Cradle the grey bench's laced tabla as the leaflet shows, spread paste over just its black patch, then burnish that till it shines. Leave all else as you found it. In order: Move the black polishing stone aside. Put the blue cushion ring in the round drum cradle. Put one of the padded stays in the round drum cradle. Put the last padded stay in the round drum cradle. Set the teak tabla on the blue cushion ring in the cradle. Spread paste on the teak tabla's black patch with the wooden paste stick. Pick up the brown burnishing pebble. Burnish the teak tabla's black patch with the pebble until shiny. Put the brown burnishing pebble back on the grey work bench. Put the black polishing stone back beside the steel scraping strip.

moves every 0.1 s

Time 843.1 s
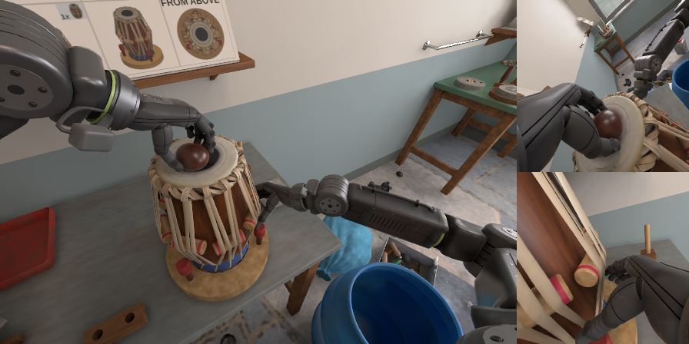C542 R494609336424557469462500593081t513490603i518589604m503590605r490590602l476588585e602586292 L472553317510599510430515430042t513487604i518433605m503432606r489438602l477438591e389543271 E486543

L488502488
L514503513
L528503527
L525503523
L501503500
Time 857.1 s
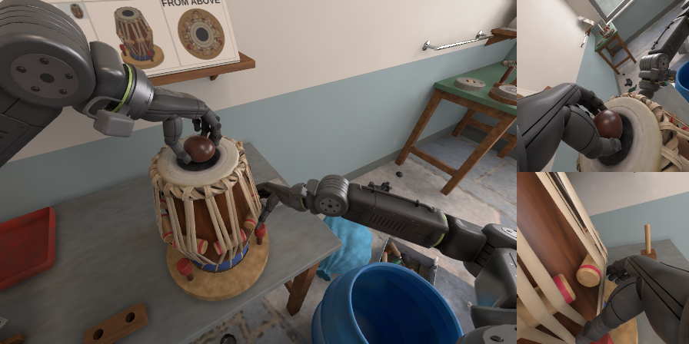C542 R494609336424557469462500593081t512489603i518589604m503590605r490590602l476588585e602586293 L474553324510599510430514430042t513487604i518433605m504432605r489438602l477438591e395552278 E486543

hold
hold
hold
L490503489
L474502474499500501500
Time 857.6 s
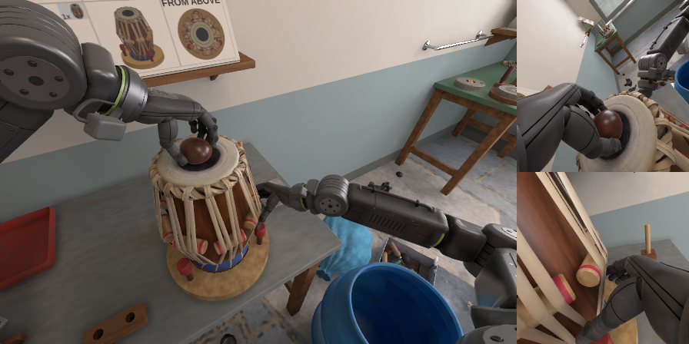C542 R494609336424557469462500593081t512489603i518589604m503590605r490590602l476588585e602586292 L473553322510599510430514430042t513487604i518433605m504432605r489438602l477438591e394552277 E486543

L471503471
L485503485
L509502509
L531502531
L534503533
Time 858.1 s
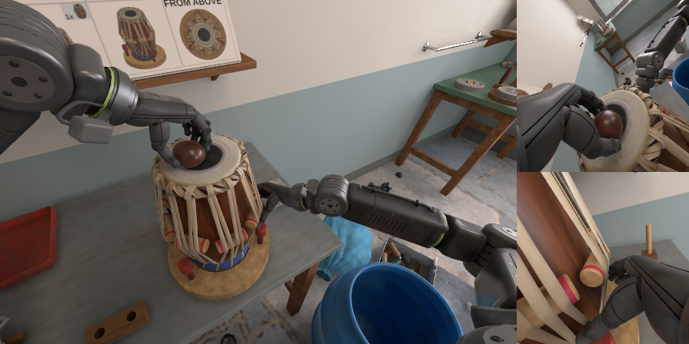C542 R494609336424557469462500593081t512489603i518589604m503590605r490590602l476588585e603586293 L471553321510599510430514430042t513488604i518434605m504432605r489439602l477438591e393553276 E486543

L522503520
L498502496500500500500
L474502473
L467502466
L473502473
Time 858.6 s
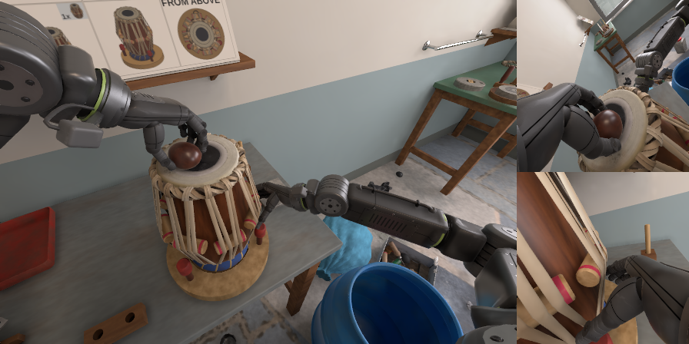C542 R494609336424557469462500593081t512489603i518589604m503590605r490590602l476588585e602586292 L470553320510599510430514430042t513487604i518433605m504432605r489438602l477438591e391553274 E486543

L494502494
L519502519
L533502531
L533502531
L514503511
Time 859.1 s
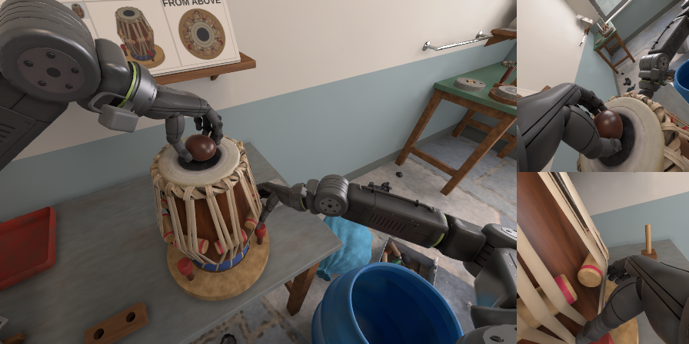C542 R494609336424557469462500593081t512489603i518589604m503590605r490590602l476588585e602586293 L476553326509599509430513430042t513488604i518434605m504432605r489439602l477438591e396552280 E486543

L486502485
L467502467
L461502462
L478502478
L507502507
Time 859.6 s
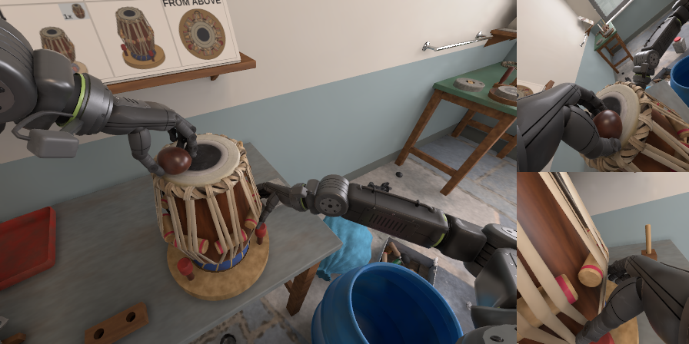C542 R494609336424557469462500593081t512489603i518589604m503590605r490590602l476588585e603586293 L467553317510599510430514430042t513487604i518434605m504432605r489438602l477438591e389554272 E486543

L532502531
L545503543
L530502527
L498502496
L468501468
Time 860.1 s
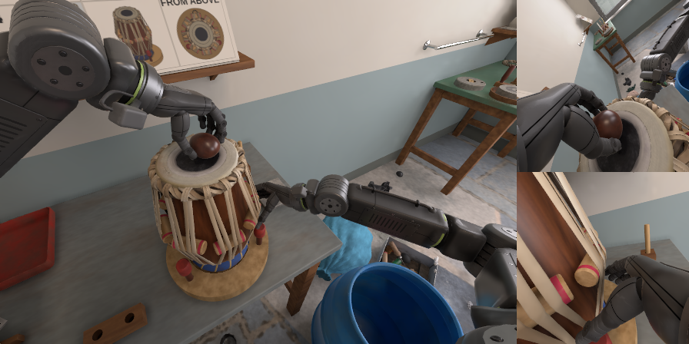C542 R494609336424557469462500593081t512489603i518589604m503590605r490590602l476588585e602586292 L477553327509599509430513430042t513487604i518433605m504432605r489438602l477438591e397552280 E486543

L452502453
L465502465
L496502495
L526502524
L543502542
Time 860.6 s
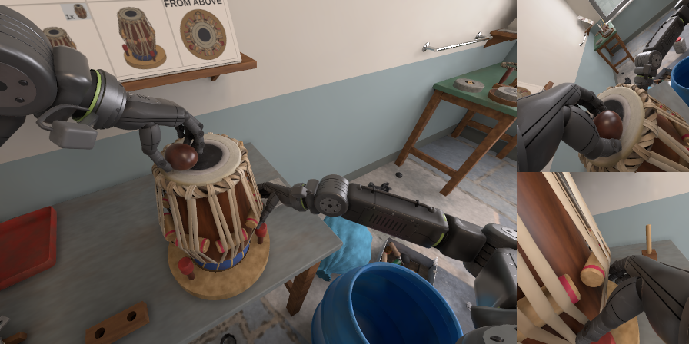C542 R494609336424557469462500593081t512489603i518589604m503590605r490590602l476588585e603586293 L471553321510599509430513430042t513488604i518434605m504433605r489439602l477438591e391554275 E486543

L536503534
L512503509t500466490i499517497
L484502482
L463502464
L464502465
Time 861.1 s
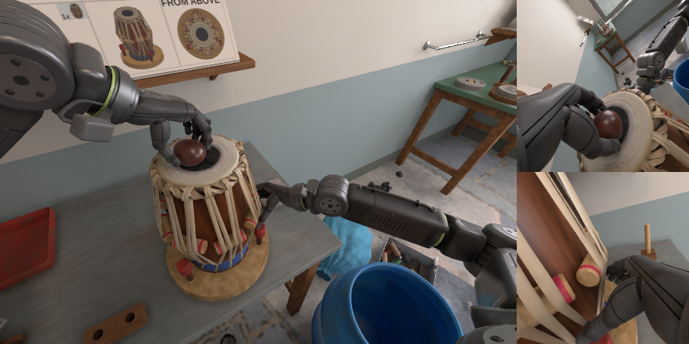C542 R494609336424557469462500593081t512489603i518589604m503590605r490590602l476588585e602586292 L469553320510599510430514430042t512487604i518434605m504432605r489438603l477438591e393554276 E486543

L482502482
L508502507
L530502529
L534503533
hold
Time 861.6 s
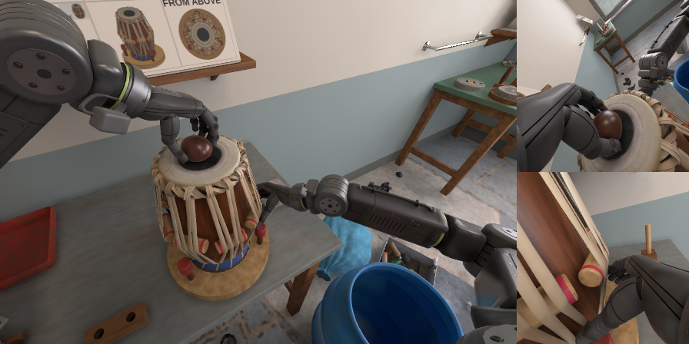C542 R494609336424557469462500593081t512489603i518589604m503590605r490590602l476588585e602586293 L475553326509599509430513430042t512488604i518434605m504432605r489438602l477438591e396553279 E486543

L500502498
L477502476
L467502467
L470502470
L490502490
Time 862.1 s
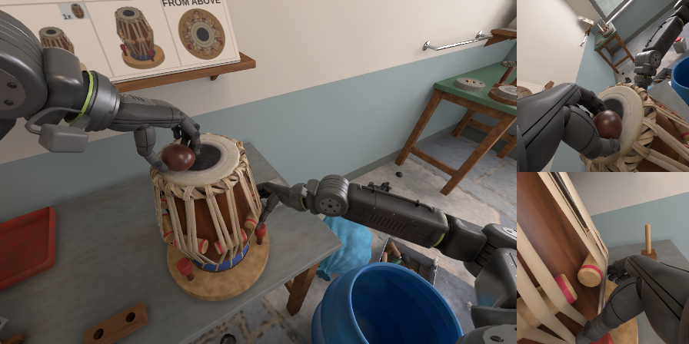C542 R494609336424557469462500593081t512489603i518589604m503590605r490590602l476588585e603586293 L467553318510599510430514430042t512487604i518434605m504432605r489438603l477438591e390554273 E486543

L517502516
R500500500 L533502531
L536503534t503467490i499519496m500512498r501506498
L517502515
L489502488
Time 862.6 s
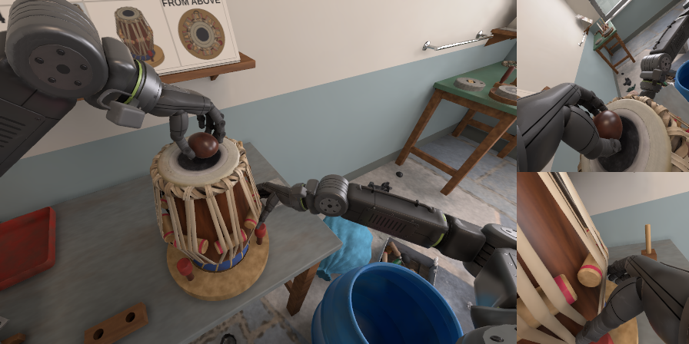C542 R494609336424557469462500593081t512489603i518589604m503590605r490590602l476588585e602586293 L476553327509599509430513430042t512488604i518434605m503432606r489438602l477438591e398553281 E486543

L467502468
L458502459
L474502474
L504502503
L532502530
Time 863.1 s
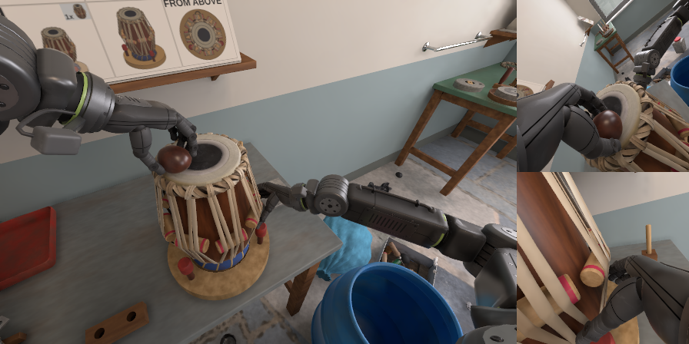C542 R494609336424557469462500593081t512489603i518589604m503590605r490590602l476588585e603586293 L468553319510599510430514430042t513488604i518434605m503432606r489439602l477438591e389554272 E486543

L547502546i498518496r501504499
L534503532
L503502500
L472502471
L454502455
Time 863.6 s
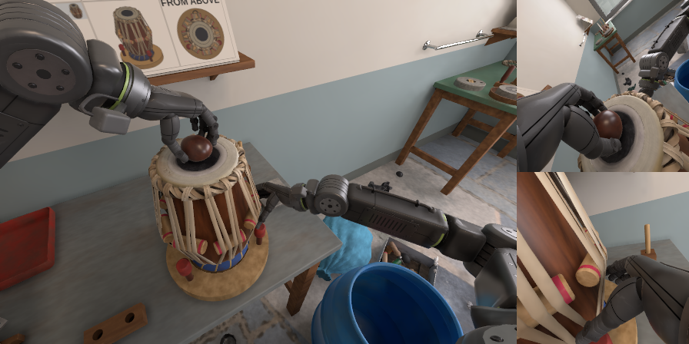C542 R494609336424557469462500593081t512489603i518589604m503590605r490590602l476588585e602586292 L472553323510599509430513430042t513487604i517434605m503432606r490438602l477438591e395553278 E486543

L463502464
L491502490
L520502518
L539502538
L535503534
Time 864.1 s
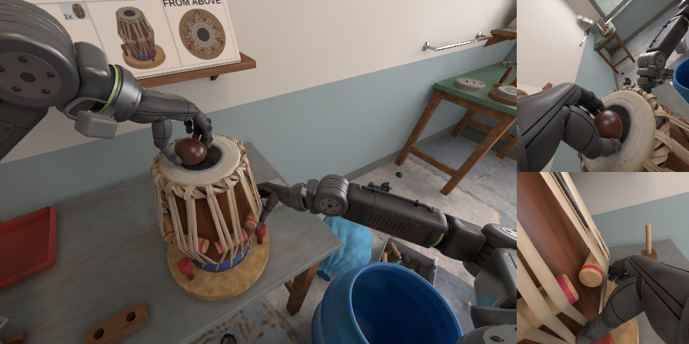C542 R494609336424557469462500593081t512489603i518589604m503590605r490590602l476588585e602586293 L473553325510599509430513430042t513488604i517434605m503432606r490438602l477438591e394554277 E486543

L515502513
L489502487
L467502467
L465502465
L478503478
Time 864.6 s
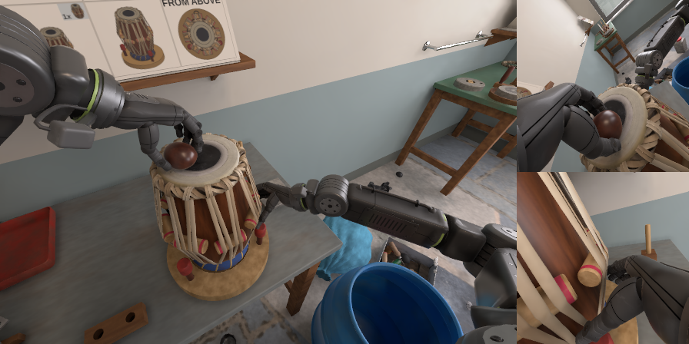C542 R494609336424557469462500592081t512489603i518589604m503590605r490590602l476588585e603586293 L467553319510599510430514430042t513487604i517434605m503432606r490438602l477438591e391554274 E486543

L502503501
L525502524
L533502532
L528503527
L510503508t500467489r501503499
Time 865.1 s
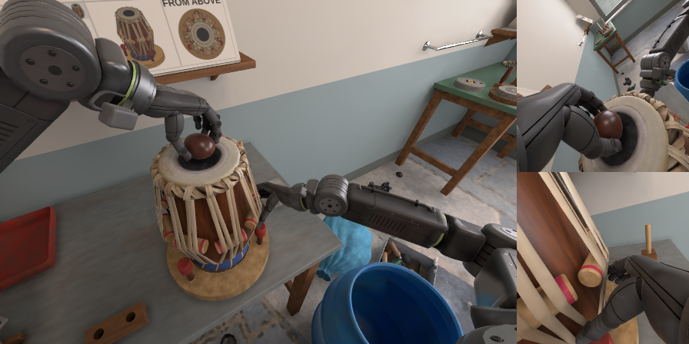C542 R494609336424557469462500593081t512489603i518589604m503590605r490590602l476588585e602586293 L475553327509599509430513430042t513488604i517434605m503432606r490438602l477438591e397553280 E486543

L489502488
L481502480
L484502483
hold
hold
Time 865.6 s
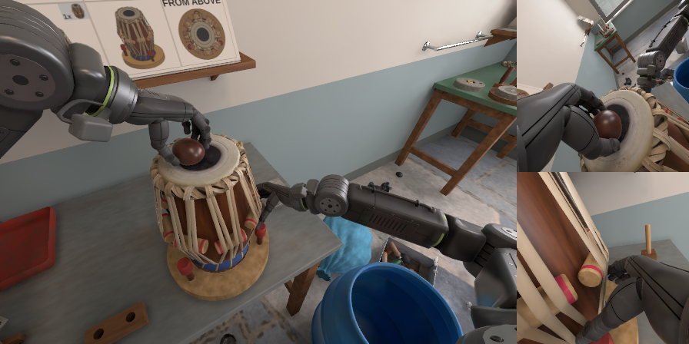C542 R494609336424557469462500593081t512489603i518589604m503590605r490590602l476588585e603586293 L471553322510599510430514430042t512487604i517433605m503432606r490437602l477438591e393554276 E486543

hold
hold
L508502507
L524502523
L524502523
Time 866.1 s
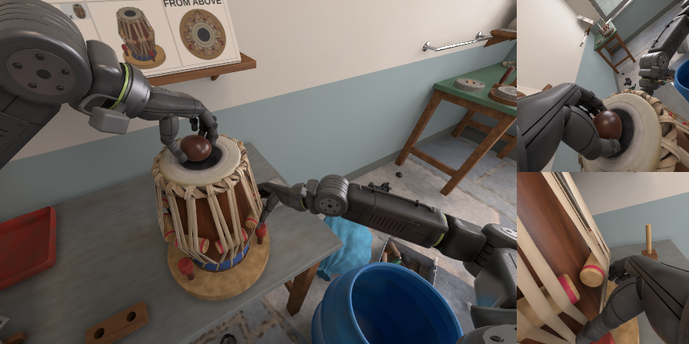C542 R494609336424557469462500593081t512489603i518589604m503590605r490590602l476588585e603586293 L473553325510599509430513430042t512487604i517434605m503432606r490437602l477438591e396554279 E486543

L506502504
L480503479t503467490r500503500
L460502460
L464502464
L485502485
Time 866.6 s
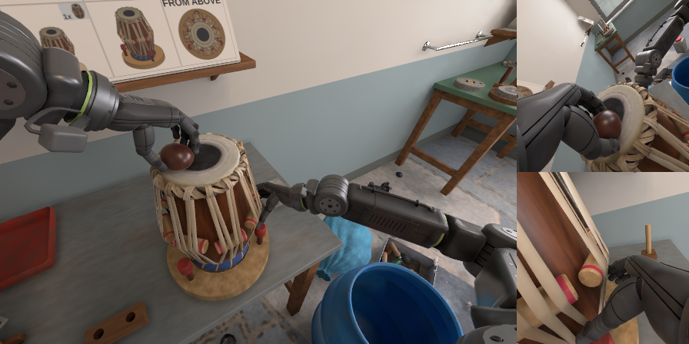C542 R494609336424557469462500592081t512489603i518589604m503590605r490590602l476588585e603586293 L467553318510599510430514430042t512487604i517433605m503432606r489437602l477438591e390554273 E486543

L512502511
L533502532
L535503533
L521503519
L497502495
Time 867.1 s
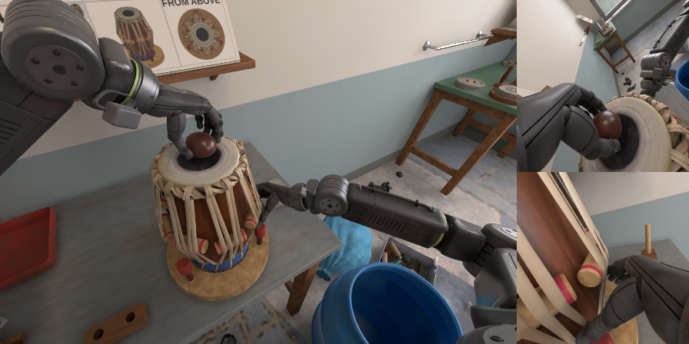C542 R494609336424557469462500593081t512489603i518589604m503590605r490590602l476588585e602586293 L475553327509599509430513430042t512487604i517434605m503432606r489437602l477438591e397553280 E486543

L473502473
L466502466
L472502473
L494502494
L520502519
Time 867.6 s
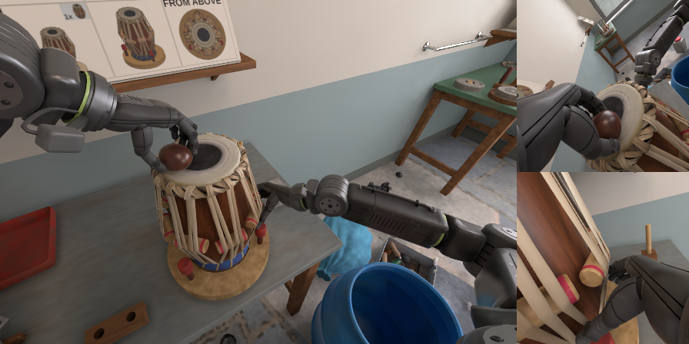C542 R494609336424557469462500593081t512489603i518589604m503590605r490590602l476588585e603586293 L467553319510599510430514430042t512487604i517434605m503432606r489437602l477438591e390555273 E486543

L533502532
L534503532
L515503512
L487502485
L467502467
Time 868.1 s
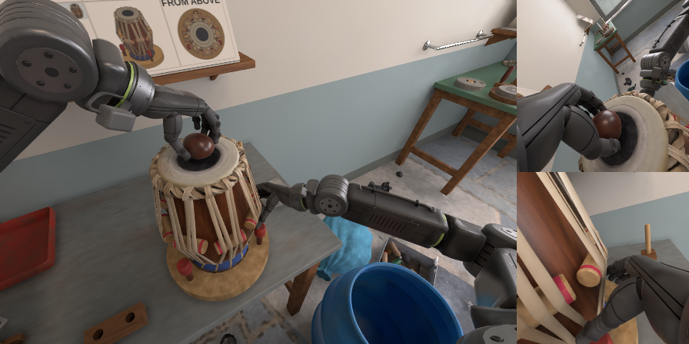C542 R494609336424557469462500593081t512489603i518589604m503590605r490590602l476588585e602586292 L473553324509599509430513430042t512487604i517433605m503432606r489437602l477438591e396553279 E486543

L460502461i500519496m501513496r501504499
L476502477
L506502506
L533502531
L547503544
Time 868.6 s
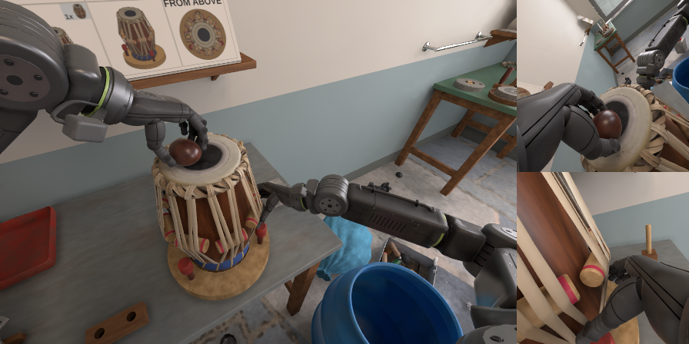C542 R494609336424557469462500593081t512489603i518589604m503590605r490590602l476588585e603586293 L472553324510599509430513430042t512487604i518434605m503432605r490437602l477438591e392554276 E486543

L532502529
L500502498
L470502470
L453502454
L464502465
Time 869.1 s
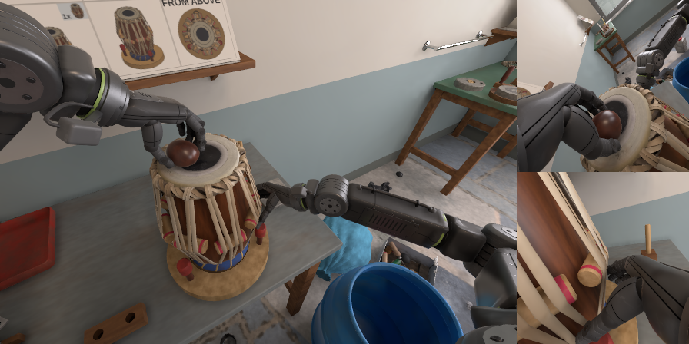C542 R494609336424557469462500593081t512489603i518589604m503590605r490590602l476588585e603586293 L467553319510599510430514430042t512487604i518434605m503432605r490437602l477438591e392554275 E486543

L493502492
L522502521t504467491m501513498r500503500
L541502539
L536503534
L515503512
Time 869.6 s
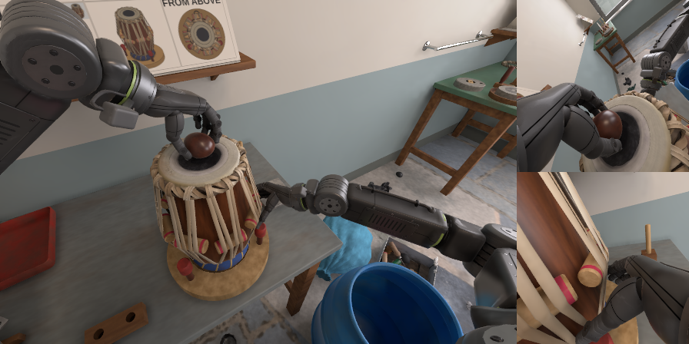C542 R494609336424557469462500593081t512489603i518589604m503590605r490590602l476588585e602586293 L475553328509599508430513430042t513488604i518434605m504433605r489438602l477438591e397553280 E486543

L487502486
L466502466
L465502465
L479503479
L503502503
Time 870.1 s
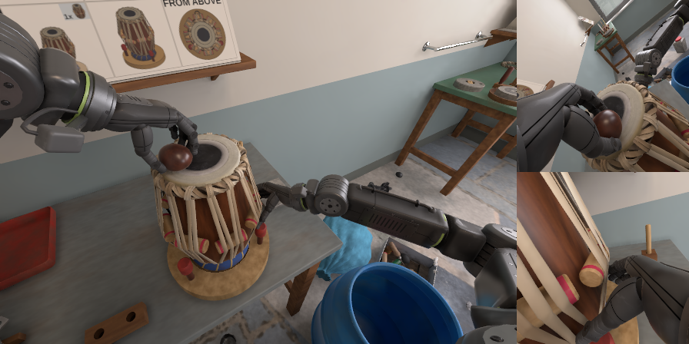C542 R494609336424557469462500593081t512489603i518589604m503590605r490590602l476588585e603586293 L466553319510599510430514430042t514487605i518434605m504432606r489438602l477438591e389555272 E486543

L526502526t501467490r500504500
L534502533
L527503525
L506503503
L480502479
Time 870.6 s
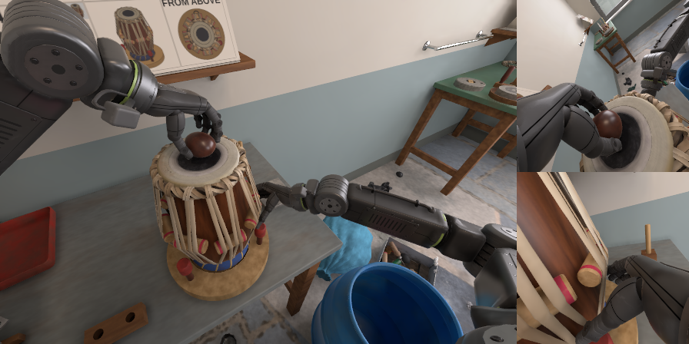C542 R494609336424557469462500593081t512489603i518589604m503590605r490590602l476588585e602586293 L475553327509599509430513430042t513487605i518434605m504432606r489438602l477438591e397553280 E486543

L467502467
L466502467r501505499
L485502485
L513502512
L533502531
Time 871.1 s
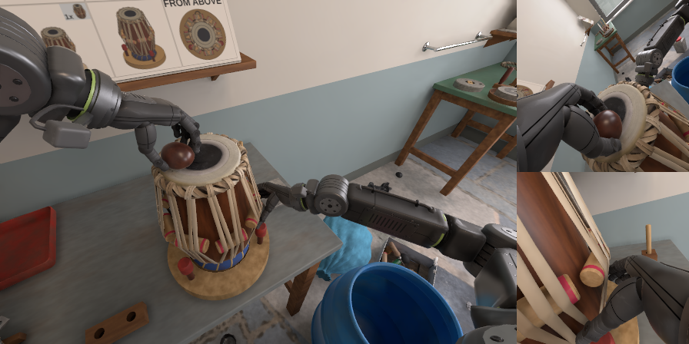C542 R494609336424557469462500593081t512489603i518589604m503590605r490590602l476588585e603586293 L469553321510599509430514430042t513488605i518434605m504432606r489438602l477438591e390555274 E486543

L540503538
L523502521
L493502492
L467502468
L454502454
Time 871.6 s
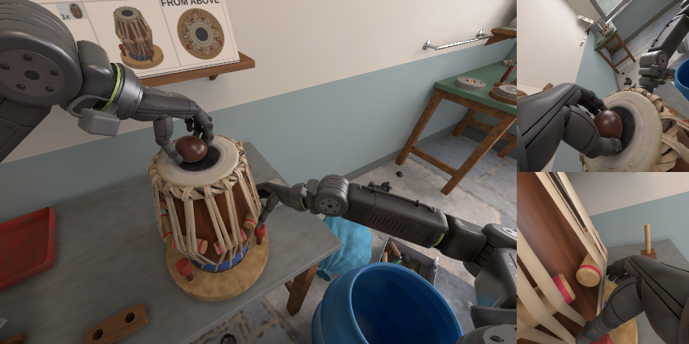C542 R494609336424557469462500593081t512489603i518589604m503590605r490590602l476588585e602586292 L469553322510599510430514430042t513487605i518434605m504432606r489438602l477438591e394554277 E486543

L468502468
L500502499
L530502529
L547502545
L536503534
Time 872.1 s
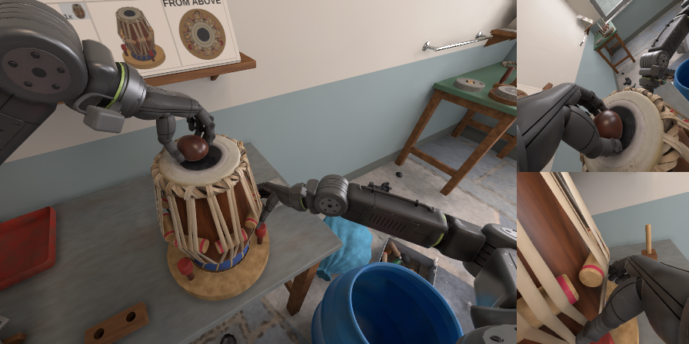C542 R494609336424557469462500593081t512489603i518589604m503590605r490590602l476588585e602586293 L474553327510599509430513430042t513488605i518435605m504433606r489439602l477438591e395554278 E486543

L507503505t500466489m500511497
L478502477
L459502459
L464502464
L486502486
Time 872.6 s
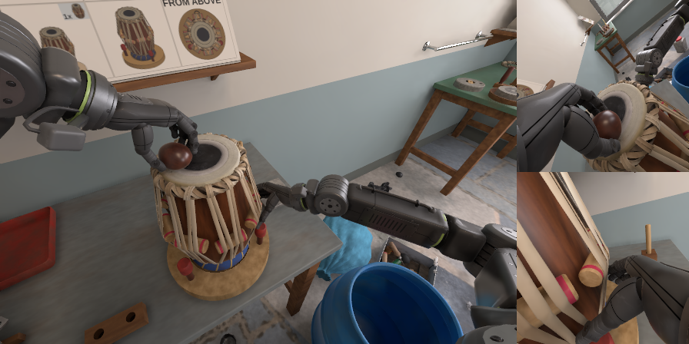C542 R494609336424557469462500592081t512489603i518589604m503590605r490590602l476588585e603586293 L466553319510599510430514430042t512487604i518434605m503432605r489438602l477438591e390555273 E486543

L513502512
L534502533
L535503533
L521503518
L496502494
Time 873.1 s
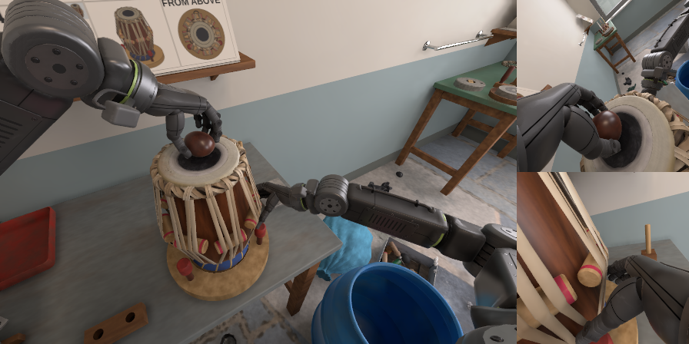C542 R494609336424557469462500593081t512489603i518589604m503590605r490590602l476588585e602586293 L475553328509599509430513430042t511488604i518435605m503432605r489438602l477438591e397553280 E486543

L473502473
L465502466t503467490
L473502473
L494502493
L516502515
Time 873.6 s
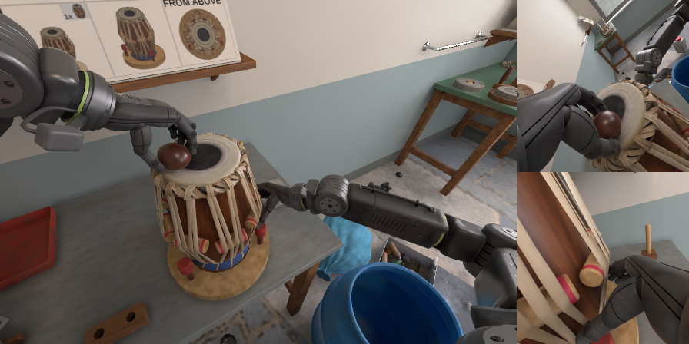C542 R494609336424557469462500593081t512489603i518589604m503590605r490590602l476588585e603586293 L467553320510599510430514430042t512488604i518434605m503432605r489438602l477438591e389555272 E486543

L524502523
L519502518
hold
hold
hold
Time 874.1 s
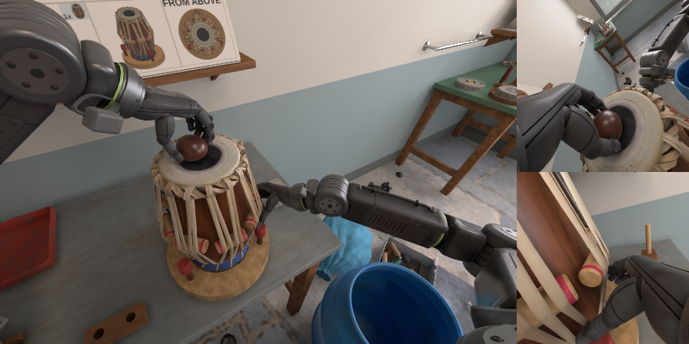C542 R494609336424557469462500593081t512489603i518589604m503590605r490590602l476588585e603586293 L472553325509599509430513430042t512488604i518434605m503432605r489438602l477438591e395554278 E486543

hold
L492502491
L476502475501500500500
L474502473
L490502489
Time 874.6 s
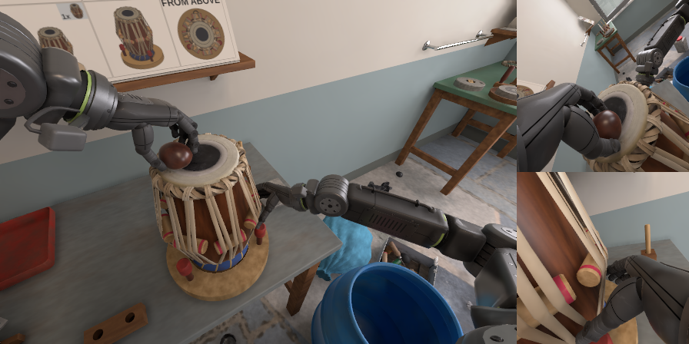C542 R494609336424557469462500592081t512489603i518589604m503590605r490590602l476588585e602586293 L466553319510599511430515430042t512488604i518434605m503432605r489438602l477438591e389555272 E486543

L515502514
L536502535499500500500
L536502534
L519502516
L493502491
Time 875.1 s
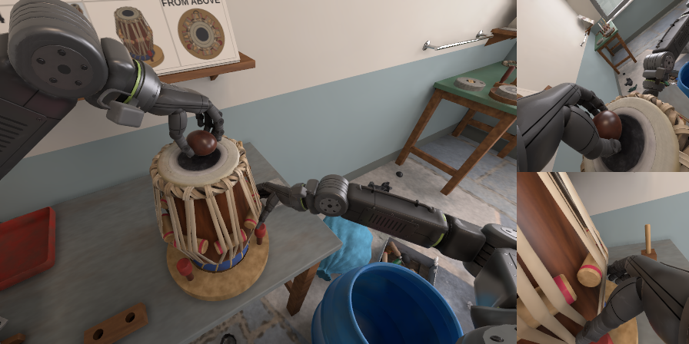C542 R494609336424557469462500593081t512489603i518589604m503590605r490590602l476588585e602586292 L475553328510599510430514430042t512488604i518434605m503432605r489438602l477438591e398554281 E486543

L470502470
L465502466
L476501476
L499502498
L523502522
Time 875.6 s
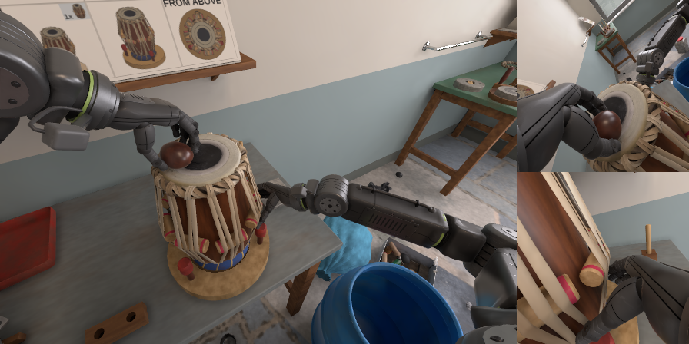C542 R494609336424557469462500593081t512489603i518589604m503590605r490590602l476588585e603586293 L468553321510599511430515430042t512488604i518434605m503432605r489438602l477438591e390556273 E486543

L533502532
L530502529
L510502508
L484502483
L467502467t503466490i498518497
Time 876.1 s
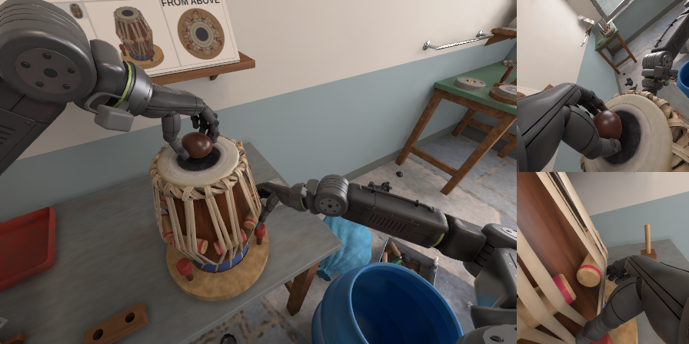C542 R494609336424557469462500593081t512489603i518589604m503590605r490590602l476588585e602586292 L472553325510599510430514430042t512488604i518434605m503432605r489438602l477438591e396554279 E486543

L463502464
L481502481
L510502509
L532502531
L543502541
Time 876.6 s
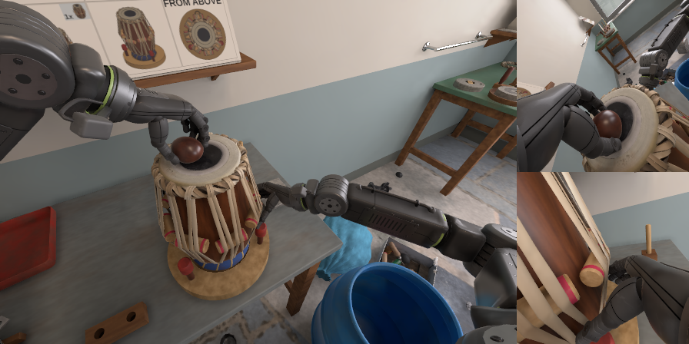C542 R494609336424557469462500593081t512489603i518589604m503590605r490590602l476588585e603586293 L470553324510599510430515430042t514487604i517433606m503432605r489438602l477438591e394555277 E486543

L527502525
L496502494
L468502467
L453502453
Lt500467490i499520496r502505499
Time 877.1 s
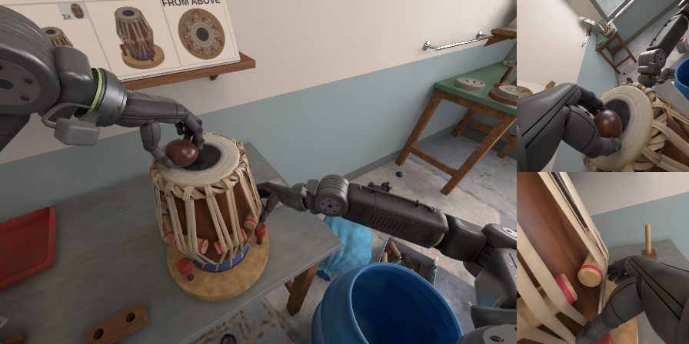C542 R494609336424557469462500593081t512489603i518589604m503590605r490590602l476588585e602586293 L468553322510599511430515430042t514487604i517433606m503432605r489438602l477438591e391555274 E486543

L497502497
L527502526
L545502543
L536502534
L510502508
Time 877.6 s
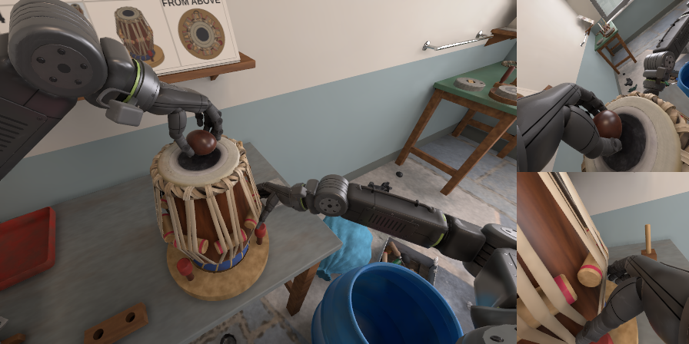C542 R494609336424557469462500593081t512489603i518589604m503590605r490590602l476588585e602586292 L476553329510599509430514430042t513488604i517434606m503432605r490438602l477438591e398554281 E486543

L481502480
L462502462
L465502465
L484502484t499467490i499519496m502512498
L510502509
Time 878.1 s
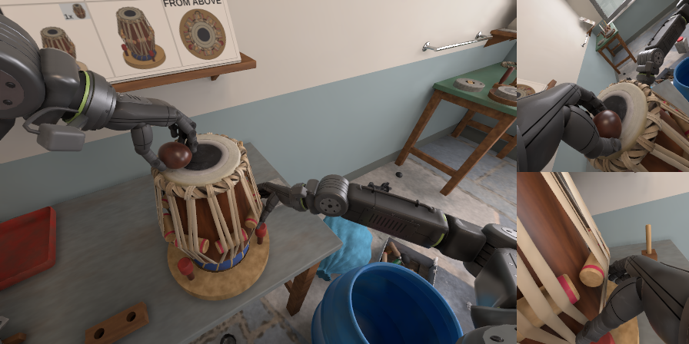C542 R494609336424557469462500593081t512489603i518589604m503590605r490590602l476588585e603586293 L466553320511599511430515430042t513488604i517434606m503432605r490438602l477438591e390556273 E486543

L531502531
L535502533
L522502520
L498502497
L474502474
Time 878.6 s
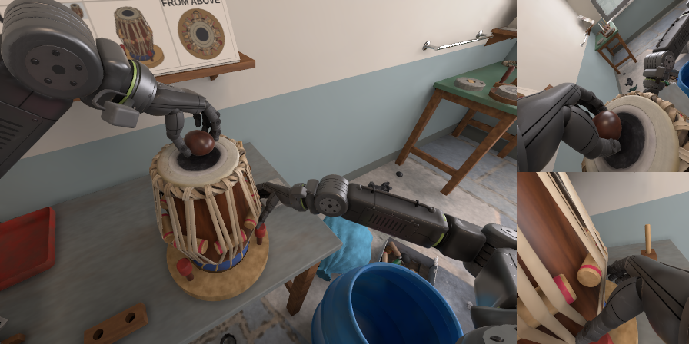C542 R494609336424557469462500593081t512489603i518589604m503590605r490590602l476588585e602586292 L473553327510599510430514430042t511488604i517434606m504432606r490438602l477438591e397554280 E486543

L466502466
L472502472
L493502493
L519502518
L533502532t503467490i499518496m500512497r501505499
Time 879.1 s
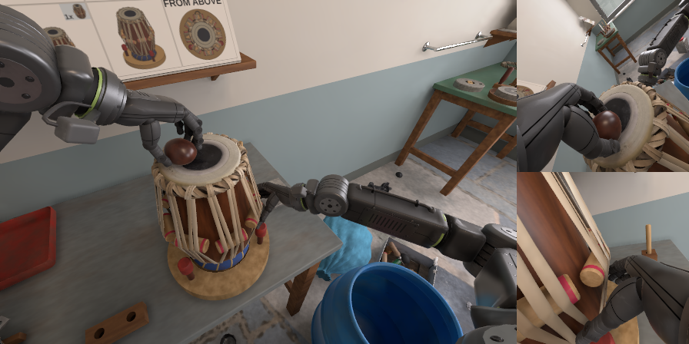C542 R494609336424557469462500593081t512489603i518589604m503590605r490590602l476588585e603586293 L469553324510599510430515430042t511488604i517434606m504432606r490438602l477438591e392555275 E486543

L534502532
L515502513
L487502486
L467502467
L460502460
